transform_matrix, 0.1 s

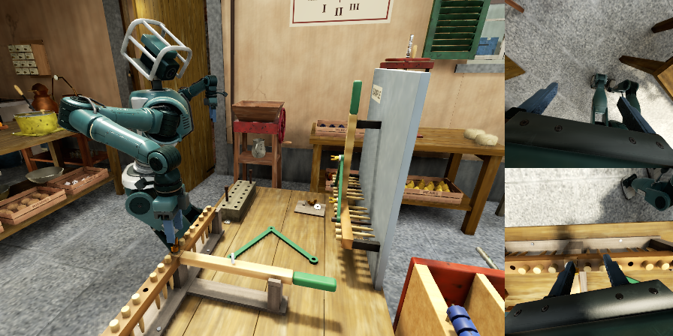R 55 -628 148, 0 0 -100, 34 94 0, 52. L 298 280 279, 0 0 -100, 0 -100 0, 110. Base. Camera 94 -1266 571, 26 89 -37, 96 -28 -1
right matrix: -0.941 0.339 0.002 0.055 0.339 0.941 -0.003 -0.628 -0.003 -0.002 -1.000 0.148; gripper: 0.052
left matrix: 1.000 0.002 -0.003 0.298 0.002 -1.000 0.000 0.280 -0.003 0.000 -1.000 0.279; gripper: 0.110
base: 0.000 0.000 0.000

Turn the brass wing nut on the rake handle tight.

right matrix: -0.980 0.200 0.002 0.075 0.200 0.980 -0.004 -0.635 -0.003 -0.004 -1.000 0.147
left matrix: 1.000 0.002 -0.004 0.298 0.002 -1.000 0.000 0.280 -0.004 0.000 -1.000 0.278
